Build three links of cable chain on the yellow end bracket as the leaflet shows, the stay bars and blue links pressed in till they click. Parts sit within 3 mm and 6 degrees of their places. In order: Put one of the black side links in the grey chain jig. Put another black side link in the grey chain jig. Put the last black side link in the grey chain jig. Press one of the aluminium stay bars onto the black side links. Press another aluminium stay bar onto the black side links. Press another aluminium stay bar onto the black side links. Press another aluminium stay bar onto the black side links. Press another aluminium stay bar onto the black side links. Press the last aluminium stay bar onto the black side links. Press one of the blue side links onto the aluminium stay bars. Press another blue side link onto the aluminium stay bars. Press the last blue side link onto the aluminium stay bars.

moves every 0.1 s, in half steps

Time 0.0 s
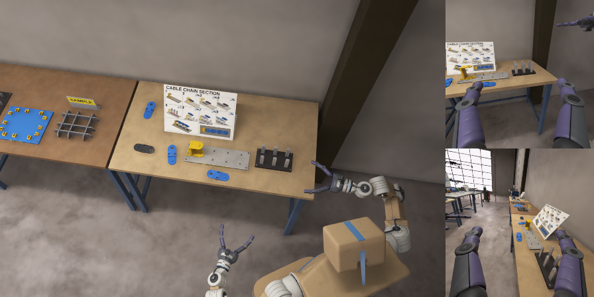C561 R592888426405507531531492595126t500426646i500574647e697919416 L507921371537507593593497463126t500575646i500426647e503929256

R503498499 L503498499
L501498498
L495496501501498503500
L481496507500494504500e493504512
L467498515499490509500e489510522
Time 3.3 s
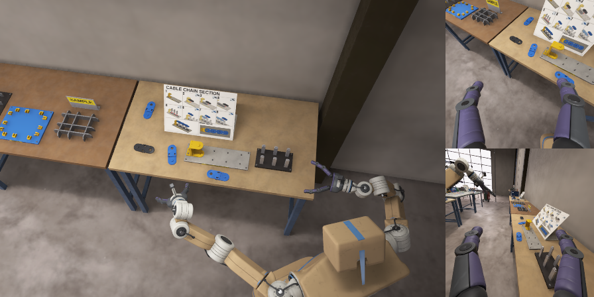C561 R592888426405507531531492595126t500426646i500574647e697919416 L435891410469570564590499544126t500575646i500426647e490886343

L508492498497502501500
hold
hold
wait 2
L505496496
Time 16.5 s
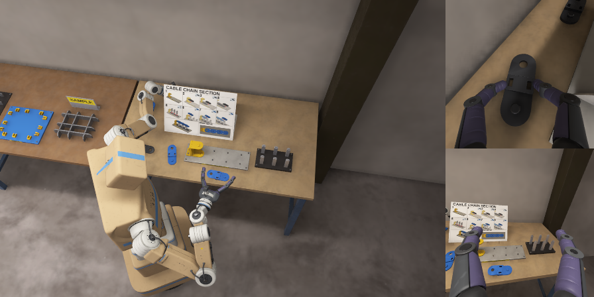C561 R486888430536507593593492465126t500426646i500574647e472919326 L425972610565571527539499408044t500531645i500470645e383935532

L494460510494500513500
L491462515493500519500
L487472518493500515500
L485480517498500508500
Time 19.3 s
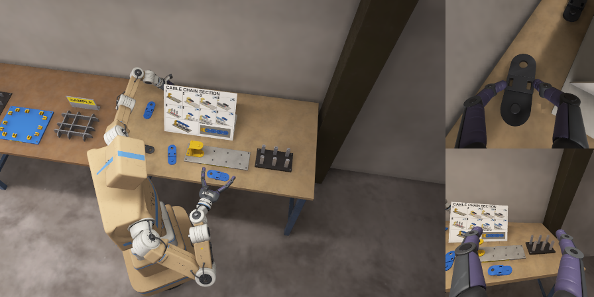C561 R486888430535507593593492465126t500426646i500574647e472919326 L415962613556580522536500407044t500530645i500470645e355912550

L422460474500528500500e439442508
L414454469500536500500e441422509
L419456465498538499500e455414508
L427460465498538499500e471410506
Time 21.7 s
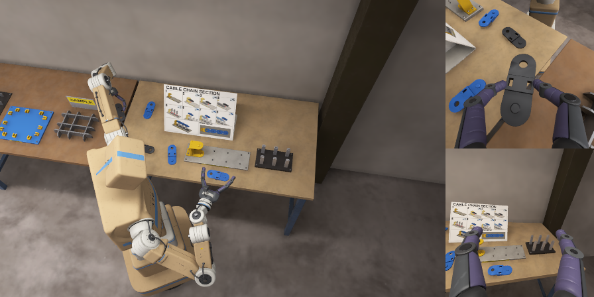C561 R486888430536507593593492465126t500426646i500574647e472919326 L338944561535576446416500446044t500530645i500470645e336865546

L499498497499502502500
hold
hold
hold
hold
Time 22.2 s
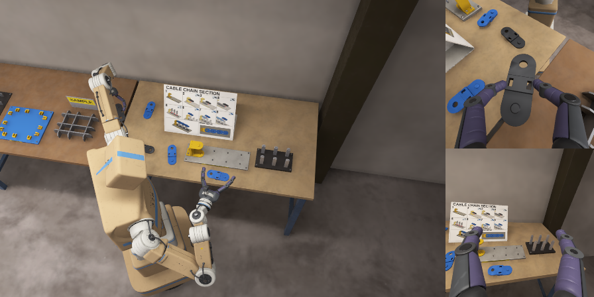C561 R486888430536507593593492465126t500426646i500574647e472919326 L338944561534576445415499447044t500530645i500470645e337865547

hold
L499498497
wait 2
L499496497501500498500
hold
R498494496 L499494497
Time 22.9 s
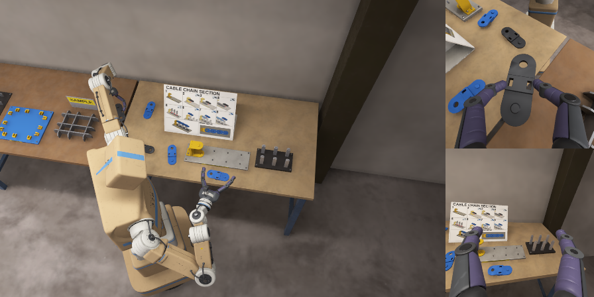C561 R486888430536507593593492465126t500426646i500574647e472919326 L339944561535576445415500447044t500530645i500470645e336865547

R498486496e498488499 L498486496e498486499
R499474497e497476498 L498474496e497474498
R498464496e497464498 L498462496e498464499
R498454496e501454498 L499454497e502458501
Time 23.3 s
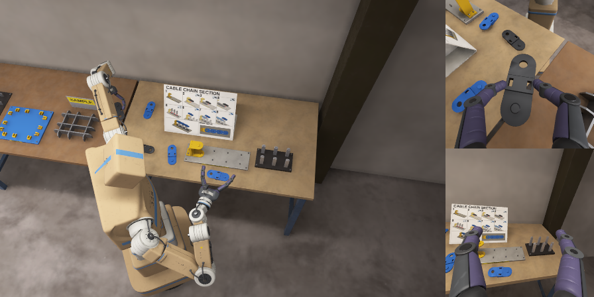C561 R486883430536507593593492465126t500426646i500574647e472914325 L338940561535576445415500447044t500530645i500470645e336860546

R499444497e504444500 L499444497e503452499
R499444497e504442500 L499442497e503450499
R498450496e501450498 L499448497e503454499
R499456495e500458500 L499454497e502460501
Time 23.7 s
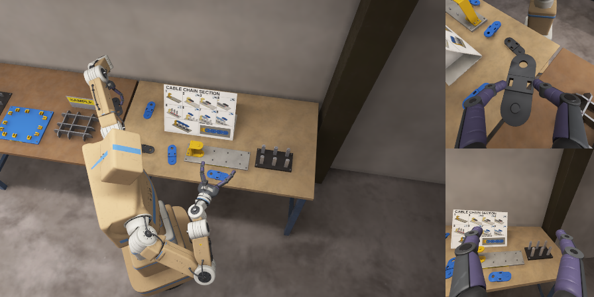C561 R486872430536507593593492465126t500426646i500574647e472902325 L338928561535576445415500447044t500530645i500470645e336849546

R498458496e499464502 L499458497e502462501
R499458497e498464503 L499458497e500462500
R499456497e500464507 L498456496e500460500
R498458496e500470512 L498458496e500462500
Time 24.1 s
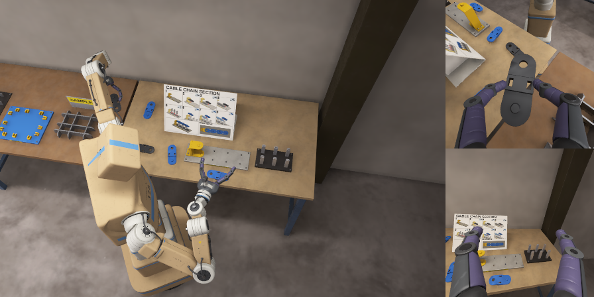C561 R486863430536507593593492465126t500426646i500574647e472894325 L338920561535576445415500447044t500530645i500470645e336841546

R498458496e499472513 L499458497e502462501
R498456496e500470516 L499456497e502460501
R499454497e500470519 L498454496e502458501
R499456497e499470521 L498452496e502458501
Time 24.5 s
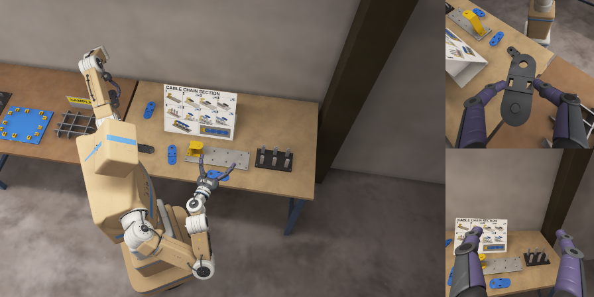C561 R486855430535507593593492465126t500426646i500574647e472887328 L338912561535576445415500447044t500530645i500470645e336832546

R498458496e499470521 L500456496e502460501
R498458496e500470519 L500458496e502462501
R498462496e497474517 L498462496e501464503
R500474496e490486513 L498472496e498472503
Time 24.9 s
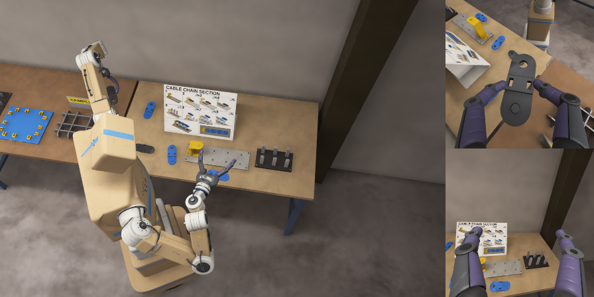C561 R486846430535507593593492465126t500426646i500574647e471881332 L339903561535576445415500447044t500530645i500470645e336823546

R498486496e493496512 L498484496
hold
R499496497 L500496496
hold
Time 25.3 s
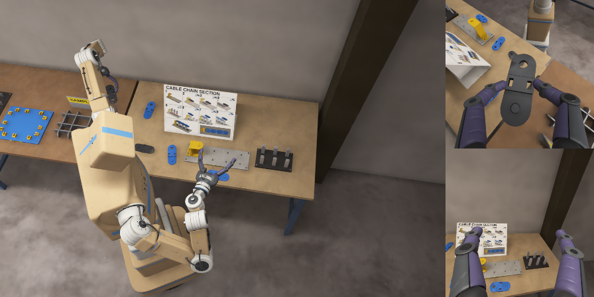C561 R486844430536507593593492465126t500426646i500574647e470881333 L338901561535576445415500447044t500530645i500470645e335821546

hold
L498496496
B501500500
B504498499
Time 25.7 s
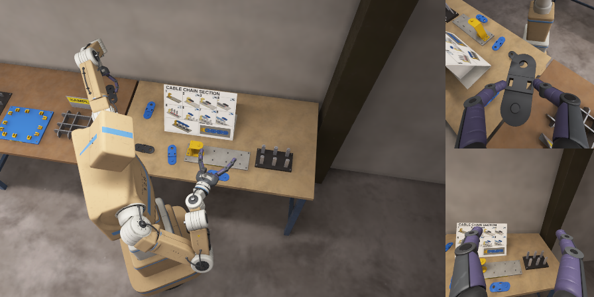C561 R486844430536507593593492465126t500426646i500574647e470880333 L339901561535576445415500447044t500530645i500470645e335821546

B508496498
B511493497
B515491496
B519489495
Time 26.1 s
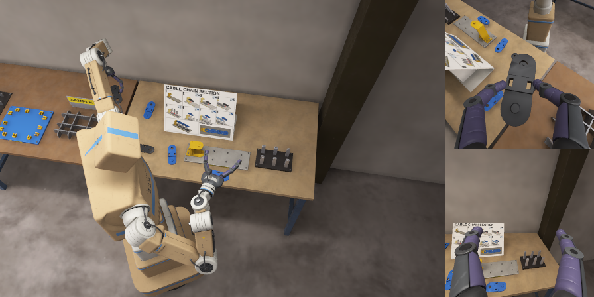C561 R493844428537507593593492464126t500426646i500574647e475881331 L347901560534576445415500448044t500530645i500470645e342821546

B522488494
B526486493
B529483492
B531482492
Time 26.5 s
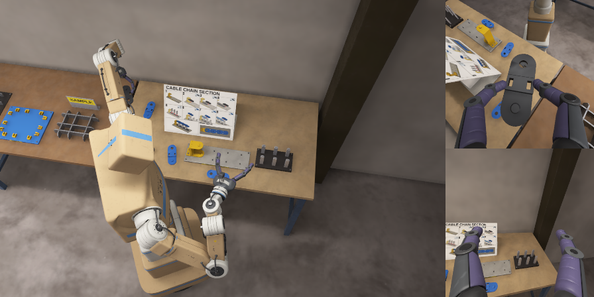C561 R507844424539507592592492462126t500426646i500574647e486881327 L363901559533576444414500450044t500530645i500470645e357821544

B534481491
B537478490
B539477490
B543476489
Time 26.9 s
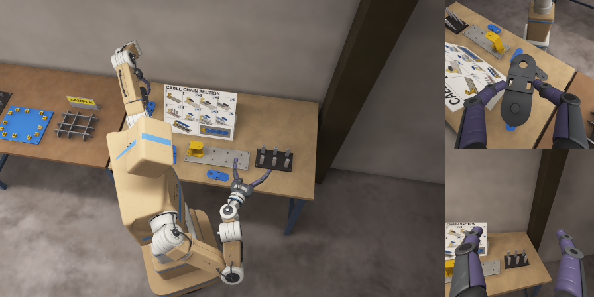C561 R522844418541507591591492460126t500426646i500574647e501880321 L382901557531576443412500452044t500530645i500470645e379821542

B544475488
B546473487
B547472487
B548472488
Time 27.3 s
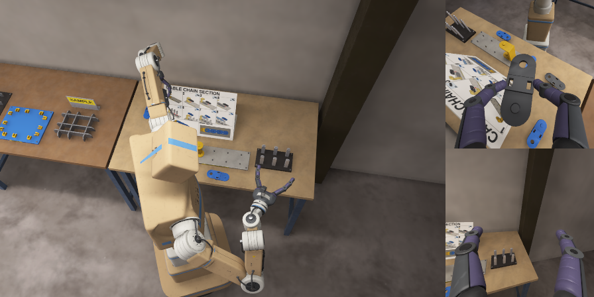C561 R548844407545507589589492456126t500426646i500574647e520880313 L414901552529576442410500456044t500530645i500470645e406821538

B550471487
B549471487
B551470486
B552470486
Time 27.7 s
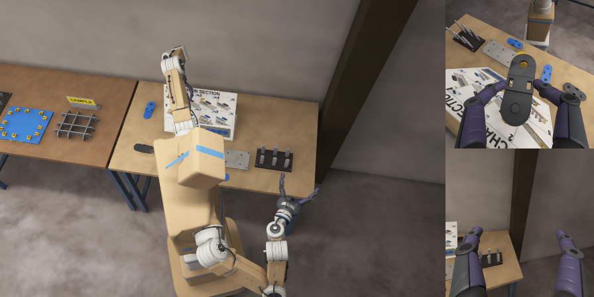C561 R573844396548507587588492452126t500426646i500574647e541880303 L444901546526576441409500459044t500530645i500470645e436821533

B551471486
B551471486
B550471487
B550471487
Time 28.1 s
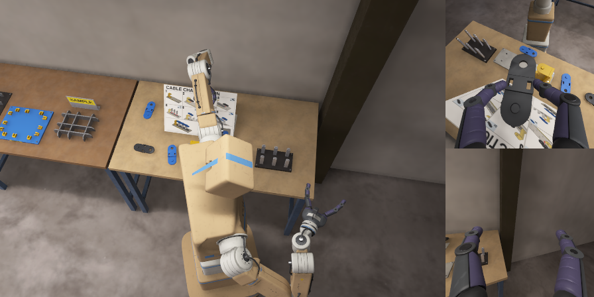C561 R597844385552507585586492449126t500426646i500574647e561880293 L475901540524576440407500463044t500530645i500470645e465821526

B548472487
B547473488
B546474488
B544475488
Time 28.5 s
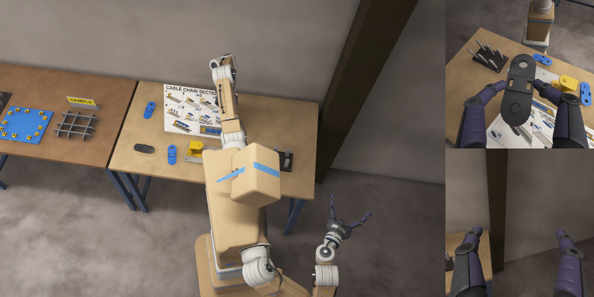C561 R618844373555507583584492446126t500426646i500574647e580880282 L502901532522576439406500467044t500530645i500470645e493821519

B541476489
B538477490
B536479491
B533481491
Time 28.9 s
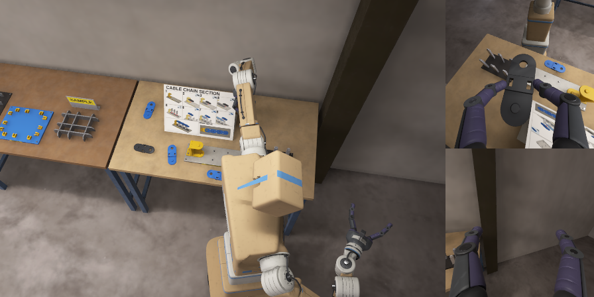C561 R636844362557507582582492443126t500426646i500574647e595880273 L524901525520576438405500469044t500530645i500470645e515821512

B531482492
B528484493
B524486493
B521488494
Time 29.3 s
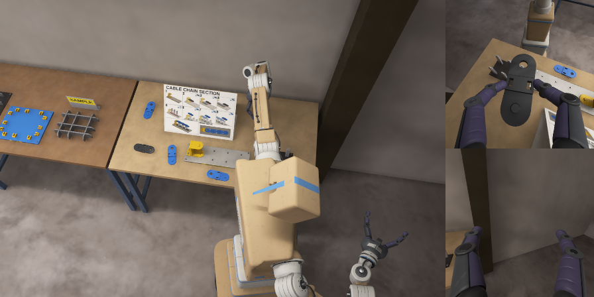C561 R648844355559507580581492441126t500426646i500574647e605880266 L540901520518576438404500471044t500530645i500470645e532821507

B517491496
B513493497
B510494497
B507496498
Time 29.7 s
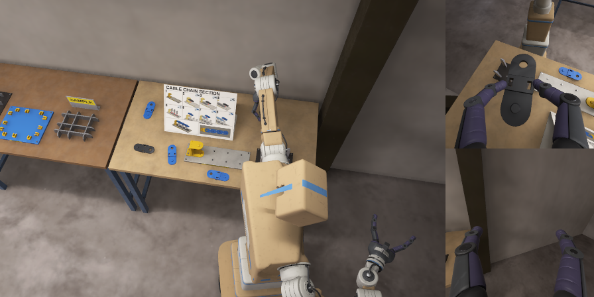C561 R653844351560507580580492441126t500426646i500574647e611880262 L547901518518576438404500472044t500530645i500470645e540821504

hold
hold
hold
hold
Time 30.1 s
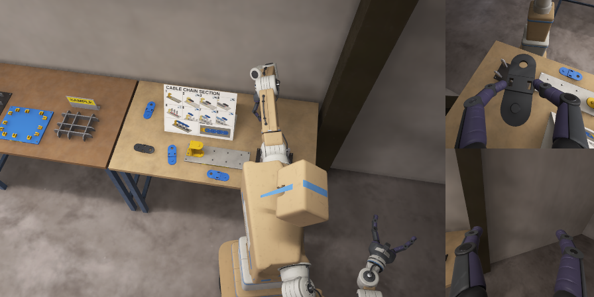C561 R653844351560507580580492441126t500426646i500574647e611880262 L547901518518576438404500472044t500530645i500470645e541821504

hold
L488506493
L471520490500504500500
L456534487500512500500
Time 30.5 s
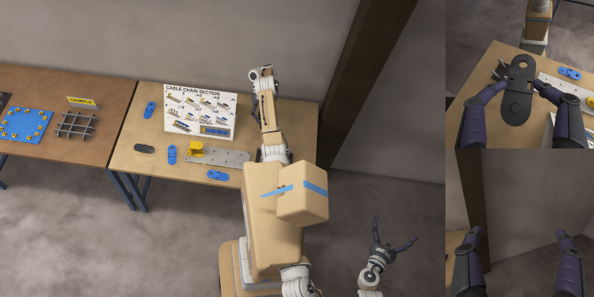C561 R654844351560507580580492441126t500426646i500574647e611880262 L545903517517576437404500473044t500530645i500470645e539823504

L448542485500520500500
L445546483500528500500
L443548482499534502500
L445546483499538502500
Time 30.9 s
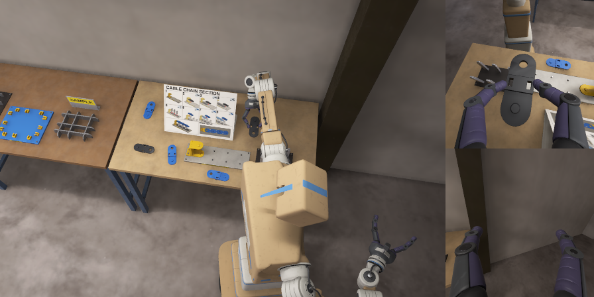C561 R654844351560507580580492441126t500426646i500574647e611880262 L532915513502575434400500496044t500530645i500470645e539829506

L449542483500536500500
L454538486500536500500
L455536485499536502500
L457534486499536502500
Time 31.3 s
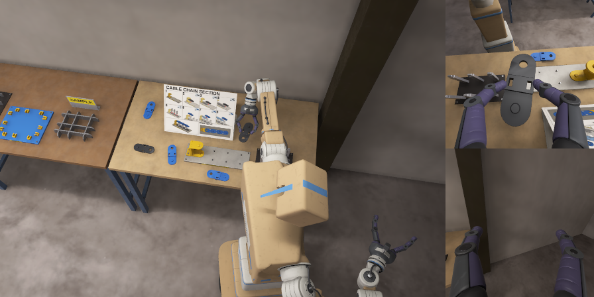C561 R654844351560507580580492441126t500426646i500574647e611880262 L522924511484574435403500523044t500530645i500470645e541833507

L459536487500536500500
L461532488500536500500
L460532485499536502500
L460532485499536502500
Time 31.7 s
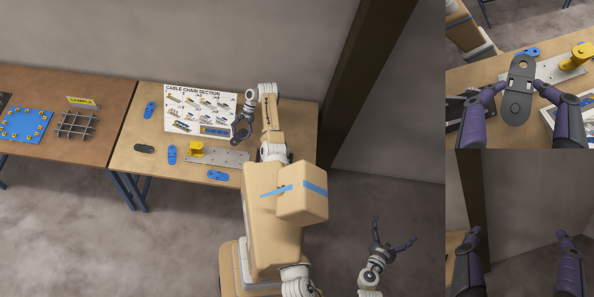C561 R654844351560507580580492441126t500426646i500574647e611880262 L513932508467573440413500548044t500530645i500470645e543837507

L462532486500536500500
L462532486502536501500
L462532486501536503500
L460532485499536502500
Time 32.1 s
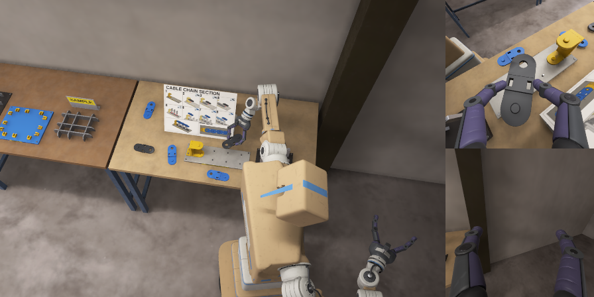C561 R654844351560507580580492441126t500426646i500574647e611880262 L504940506452573451429500570044t500530645i500470645e543839508

L460532485500534500500
L459532487500534500500
L457532486501536503500
L455534485501536503500
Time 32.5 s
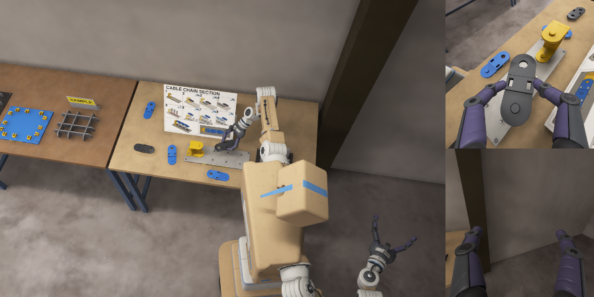C561 R654844351560507580580492441126t500426646i500574647e611880262 L495948504440572465450500586044t500530645i500470645e542844508

L454534486502536501500
L450538486500536500500
L446538486499536502500
L440542487502536501500
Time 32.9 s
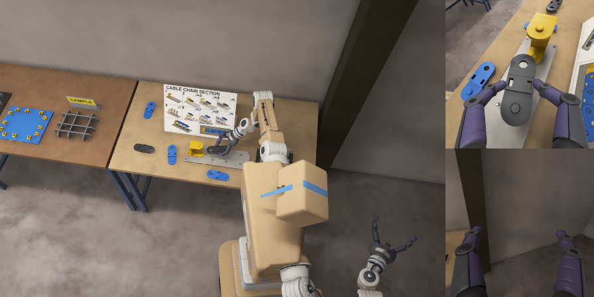C561 R654844351560507580580492441126t500426646i500574647e611880262 L484957502432571482475500597044t500530645i500470645e539851507

L435540491502534501500
L438532495502528501500
L443526501502522501500
L457516502500512500500
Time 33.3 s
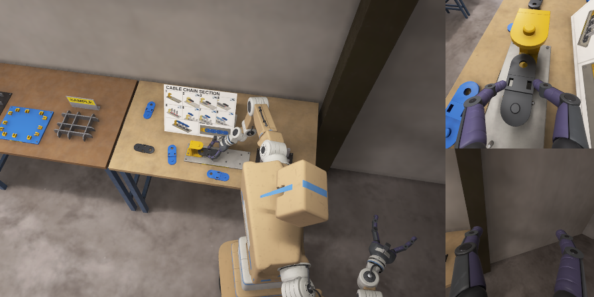C561 R653844351560507580580492441126t500426646i500574647e611880262 L472964502429571494492500600044t500530645i500470645e534860505

L468510502
L481504500
L491500499
hold
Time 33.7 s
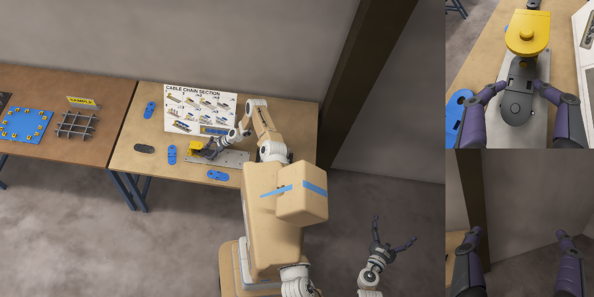C561 R654844351560507580580492441126t500426646i500574647e611880262 L468966503429571495494500600044t500530645i500470645e532862504

hold
hold
L503498499502502501500
L504502500500504500500
L503508499
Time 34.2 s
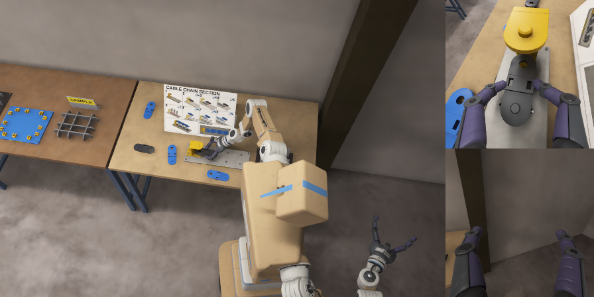C561 R654844351560507580580492441126t500426646i500574647e611880262 L469966503429571497495500600044t500530645i500470645e532862504

L501512498
L501512498
L499510497
L498504496
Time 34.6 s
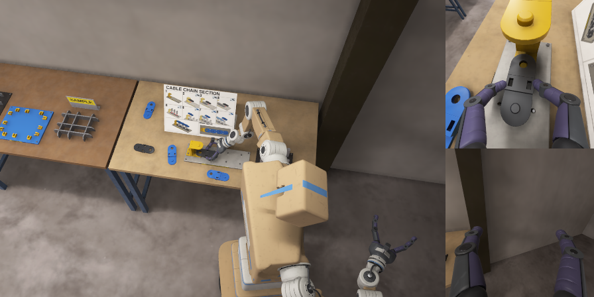C561 R654844351560507580580492441126t500426646i500574647e611880262 L469969503429571496495500600044t500530645i500470645e531865503

L495500497
L496500500
L496500502
L500500500
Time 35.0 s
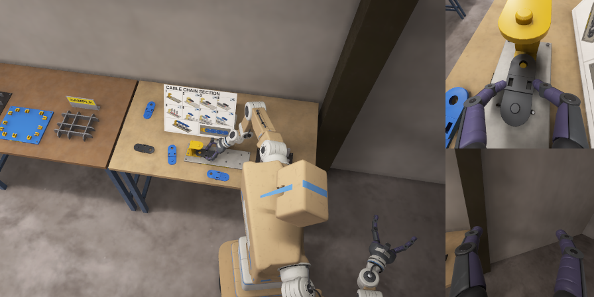C561 R654844351560507580580492441126t500426646i500574647e611880262 L468970503429571496495500600044t500530645i500470645e531866503

L502500497
L502502497
L499504497
hold
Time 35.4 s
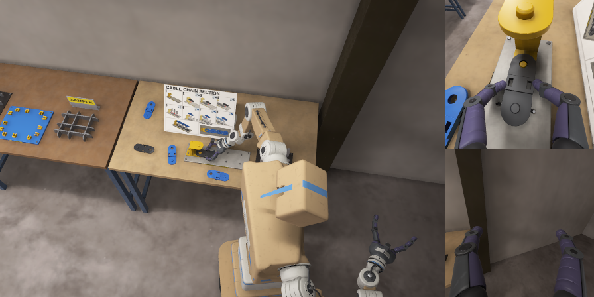C561 R654844351560507580580492441126t500426646i500574647e611880262 L469970503429571497495500600044t500530645i500470645e531867503

hold
hold
L499496497t500481494i500526492
Lt500499500i500501500
L499496497t500502500i500498500
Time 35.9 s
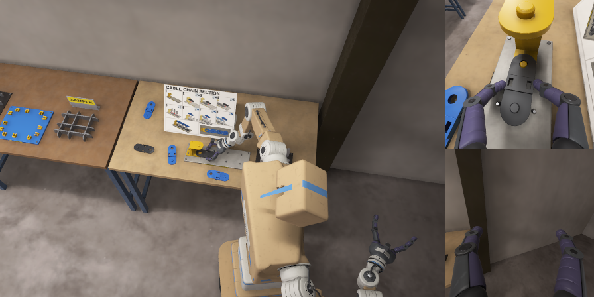C561 R654844351560507580580492441126t500426646i500574647e611880262 L469970503429571497495500600048t500532645i500468646e531867503

Lt500504500i500497500
Lt500509500i500491500
Lt500511500i500490500
Lt500507501i500493501
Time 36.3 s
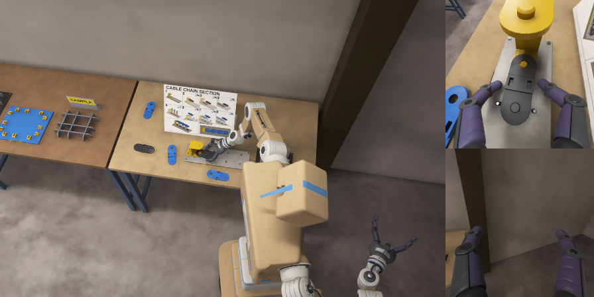C561 R654844351560507580580492441126t500426646i500574647e611880262 L469970503429571497495500600066t500542645i500460646e531867503

hold
L499492497
L507478497
L513466494500502500500
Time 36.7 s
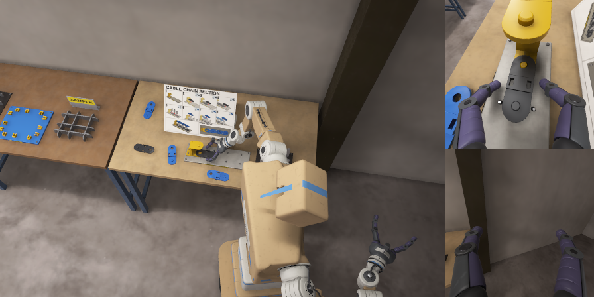C561 R653844351560507580580492441126t500426646i500574647e611880262 L470968503429571497496500600069t500543646i500458647e531865504

L514456488501504498500
L513458475501506498500
L502470454499510497500
L493484435498514496500
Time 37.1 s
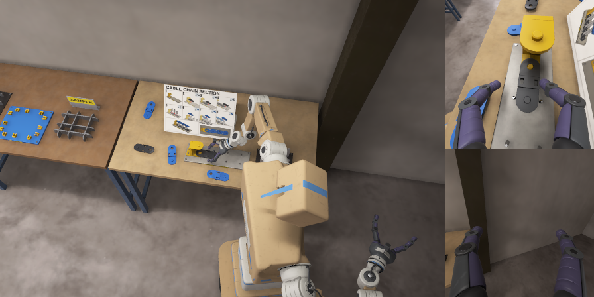C561 R654844351560507580580492441126t500426646i500574647e611880262 L472961496431572502502500600068t500543646i500458647e534857506

L484496418499518495500
L479498415500518496500
L476496424500514496500
L473494437499510497500
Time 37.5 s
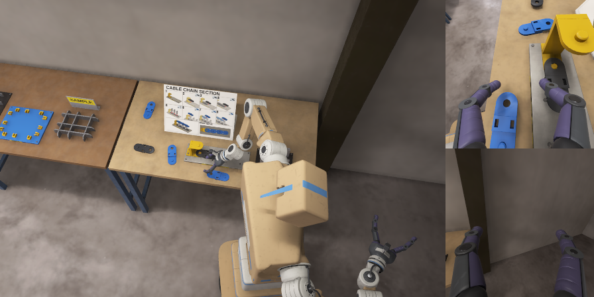C561 R653844351560507580580492441126t500426646i500574647e611880262 L468960479433574509514500599068t500543646i500458647e530862504

L475494457
L480494471
hold
L496496495
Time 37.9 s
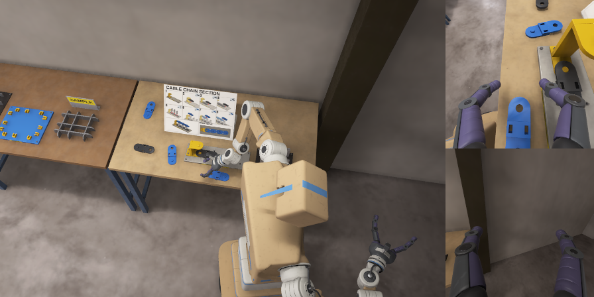C561 R654844351560507580580492441126t500426646i500574647e611880262 L465960475434574510515500599068t500543646i500458647e528864503

hold
hold
B499501502
B495505510
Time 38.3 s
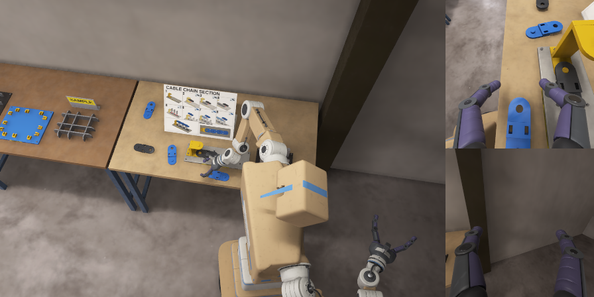C561 R654844352559507580580493441126t500426646i500574647e612880262 L464959474434574510515500599068t500543646i500458647e527864503

B489513524
B482521538
B475527550
B471531559
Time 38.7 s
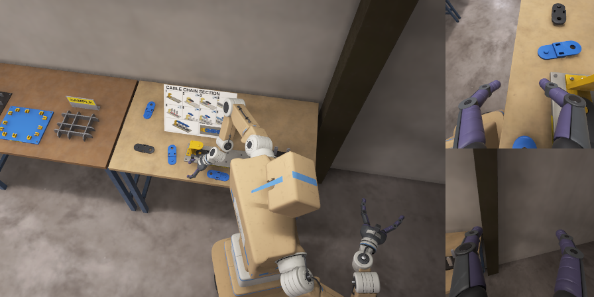C561 R644844374549507587587492452126t500426646i500574647e614880277 L441959472433574501502500600068t500543646i500458647e504864507

B468534565
B467535565
B469533562
B472530556
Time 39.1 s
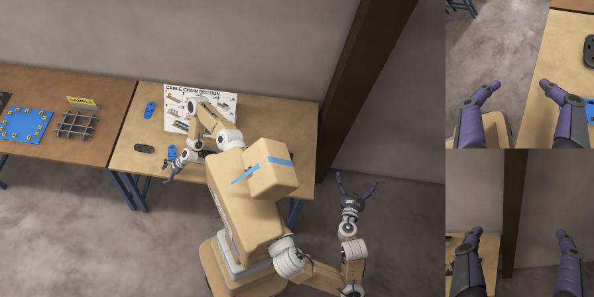C561 R625844405531507595595492469126t500426646i500574647e614880304 L407960463434574488483500599068t500543646i500458647e462864510

B477525546
B485517532
L503496495 B492509518
hold
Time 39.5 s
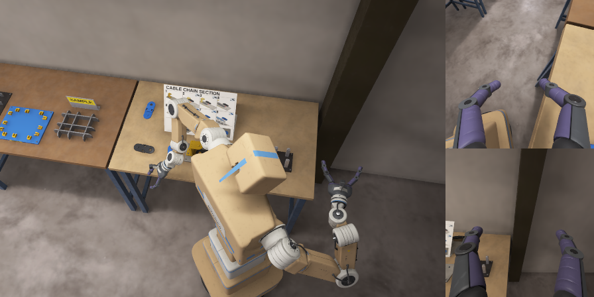C561 R615844417524507597597492477126t500426646i500574647e612881318 L393960456435575483475500597068t500543646i500458647e440864507

hold
hold
hold
hold
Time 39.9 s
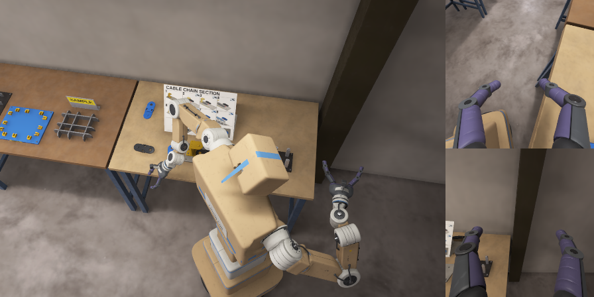C561 R616844417524507597597492477126t500426646i500574647e612880319 L393960457435574483475500597068t500543646i500458647e440864507

hold
hold
L500498500
L496498514
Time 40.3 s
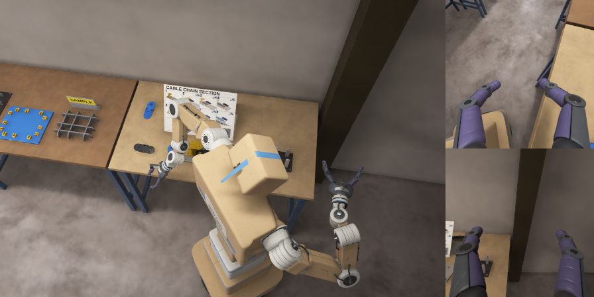C561 R616844417524507597597492477126t500426646i500574647e612880319 L393960457435574483475500597068t500543646i500458647e440864507

L489498530500502500500
L483498548501506498500
L479498565500512496500
L475496580501520494500
